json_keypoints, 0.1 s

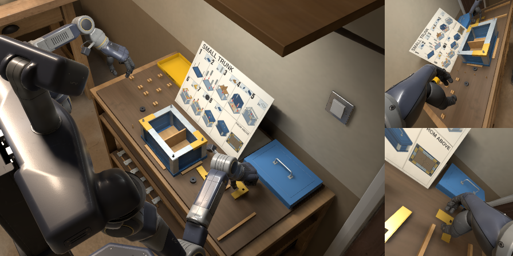R 548 -145 42, -5 0 -100, 100 -3 -5, 34, tips 15 22 125, 24 71 126, 6 71 125, -10 40 66, -21 39 60. L 415 452 218, 0 0 -100, -76 65 0, 33, tips 15 -22 124, 24 -70 125, 6 -71 125, -10 -40 66, -21 -39 60. Base. Camera -33 -646 1222, 38 53 -76, 81 -59 0
{"right": {"points": [554.4, -145.0, 161.7, 520.8, -144.2, 43.3, 575.0, -145.8, 40.4], "thumb": [15.0, 21.9, 124.5], "index": [23.9, 71.1, 125.5], "middle": [6.3, 71.3, 125.1], "ring": [-9.9, 40.4, 66.2], "little": [-21.5, 39.4, 59.9]}, "left": {"points": [415.7, 452.9, 337.8, 395.3, 469.6, 217.8, 435.7, 435.3, 217.9], "thumb": [14.6, -22.5, 124.4], "index": [24.1, -70.3, 125.2], "middle": [6.1, -70.6, 124.7], "ring": [-9.7, -40.0, 66.0], "little": [-21.5, -39.0, 59.5]}, "base": [0.0, 0.0, 0.000]}

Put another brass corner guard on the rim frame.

{"right": {"points": [552.4, -145.3, 153.2, 519.7, -144.3, 34.6, 574.4, -145.9, 32.1], "thumb": [14.9, 21.9, 124.5], "index": [23.8, 71.2, 125.6], "middle": [6.3, 71.9, 125.1], "ring": [-10.0, 40.6, 66.2], "little": [-21.3, 39.3, 60.0]}, "left": {"points": [415.7, 452.7, 337.9, 395.2, 469.4, 217.9, 435.7, 435.1, 218.0], "thumb": [14.7, -22.3, 124.4], "index": [24.1, -70.4, 125.2], "ring": [-9.8, -40.0, 65.9], "little": [-21.3, -38.9, 59.6]}}
